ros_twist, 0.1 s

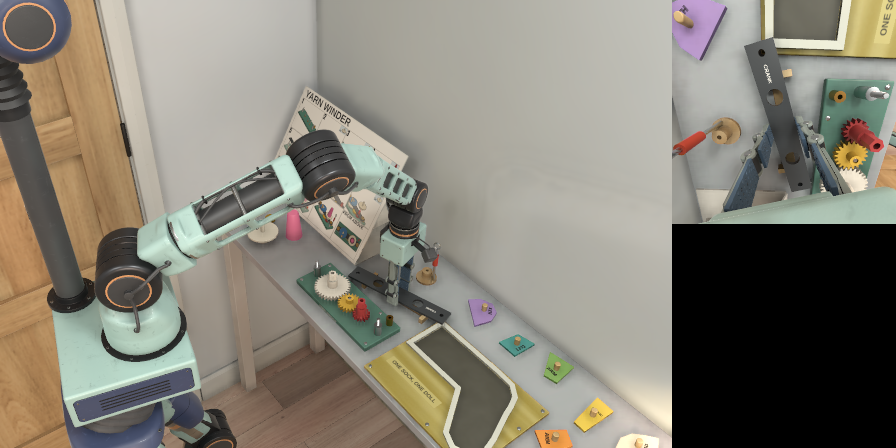R 597 96 31, 0 1 -100, -86 -52 0, 38. Base. Camera 23 -921 1176, 29 72 -63, 93 -38 0

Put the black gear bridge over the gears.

twist: {linear: {x: 0.000, y: 0.000, z: 0.032}, angular: {x: 0.00, y: 0.00, z: 0.00}}
gripper: {position: 0.030}
cmd_vel: {linear: {x: 0.000, y: 0.000}, angular: {z: 0.00}}
